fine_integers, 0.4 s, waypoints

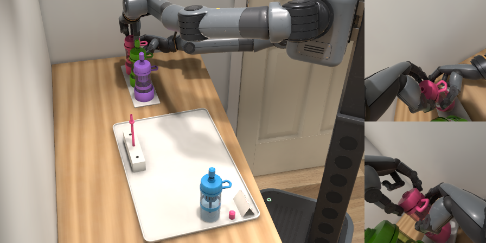R 720 -32 89, 51 82 -25, 85 -53 0, 50, tips 17 12 124, 26 78 125, 6 78 124, -14 43 57. L 720 -29 149, 1 1 -100, -67 74 0, 50, tips 17 -12 123, 26 -77 125, 6 -80 124, -13 -40 60. Camera -85 1511 1183, 28 -72 -64, -93 -37 0
71979,-3239,8889,-18390,-10155,-14243,4998,1726,1170,12394,2639,7827,12498,560,7809,12441,-1356,4289,5671,72041,-2895,14898,-11330,29189,97,5021,1684,-1173,12349,2630,-7719,12460,560,-7970,12432,-1324,-4029,6044

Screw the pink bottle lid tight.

72021,-3244,8910,-18380,-10167,-14226,3554,1944,4184,11841,2542,6340,12240,560,6244,12011,-1337,4202,5664,72036,-2896,14898,-6907,30610,70,3570,1702,-2862,12153,2538,-7003,12380,560,-7093,12247,-1326,-4134,5699
